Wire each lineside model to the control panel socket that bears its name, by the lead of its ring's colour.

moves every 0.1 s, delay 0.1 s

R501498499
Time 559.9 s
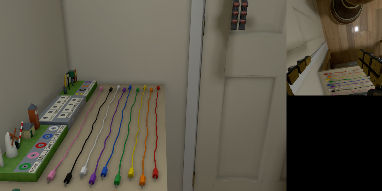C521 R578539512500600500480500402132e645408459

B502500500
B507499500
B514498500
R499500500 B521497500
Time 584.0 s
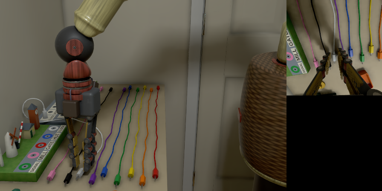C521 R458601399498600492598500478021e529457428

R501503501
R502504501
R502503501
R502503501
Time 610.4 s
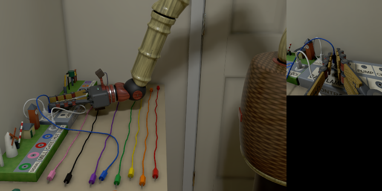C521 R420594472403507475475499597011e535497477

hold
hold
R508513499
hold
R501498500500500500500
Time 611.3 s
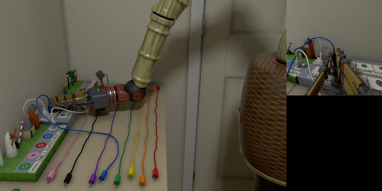C521 R420595472403507475475499597011e535497477

hold
hold
hold
hold
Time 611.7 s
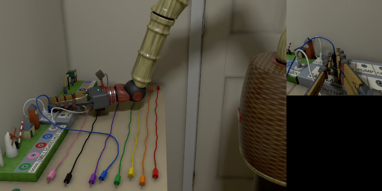C521 R420595472403507476475499597011e535497477

hold
hold
hold
R502497500500500500510
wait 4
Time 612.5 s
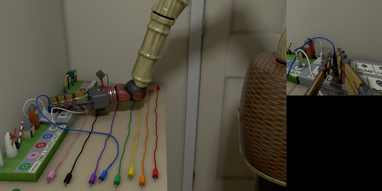C521 R421595471403507476476499597018e535497477

R500499501
R501499501
R511494504500500497500
R523487506500499496500
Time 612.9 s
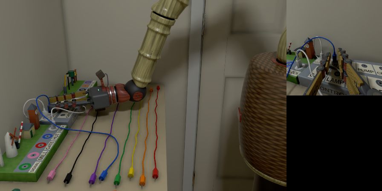C521 R421595471403507476475499597021e535497477

R533469506500494496500
R538455503500487495500
R532455494502478493500
R525469483503470490500
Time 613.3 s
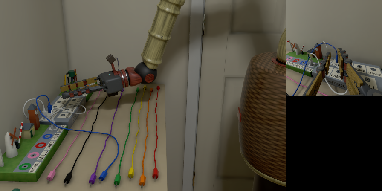C521 R434582473407515465465500594021e542482481

R517484478505465489500
R512490479507463489500
R510493481508463490500
R509493483509463492500
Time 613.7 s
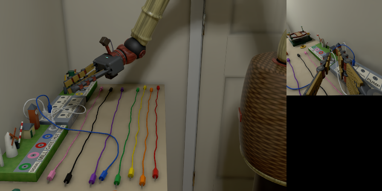C521 R440576464436531430426502568021e543471488

R508494482510463493500
R507494481511463495500
R507495480512464496500
R507496480513464497500
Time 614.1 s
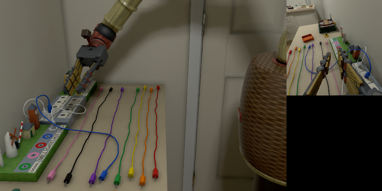C521 R443574457480546413403503524021e533473490

R507496478513464499500
R507496477512464501500
R508496476511464503500
R508496476511464504500
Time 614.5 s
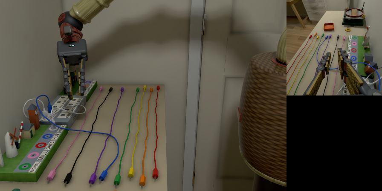C521 R445574448522561424403503475021e522479481

R509496476510464506500
R509496476510464508500
R510497476509464509500
R511497475507465510500
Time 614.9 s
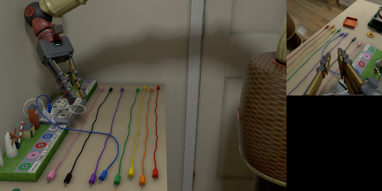C521 R448573438547574452427502431021e515484467

R512497476506465510500
R513497476505465511500
R513497477503465513500
R514498477501465513500
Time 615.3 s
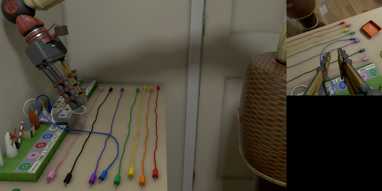C521 R452573428551584484469501405021e516480450

R514498478500465513500
R514498478499465513500
R513499479497465514500
R514499479495465513500
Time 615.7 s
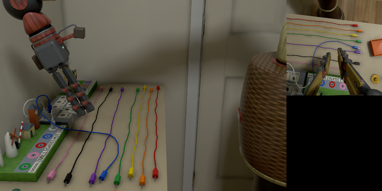C521 R458573418537593506518499402021e525468437

R515499480493466512500
R514500480492466511500
R515502480490466511500
R516504478489466510500
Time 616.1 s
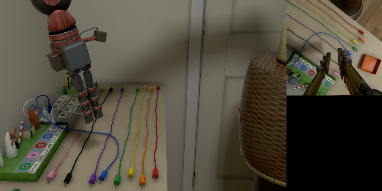C521 R463574410516598510562497422021e538456432

R517509476488466508500
R518516473487466507500
R516530478489472505500
R512542485492480503500
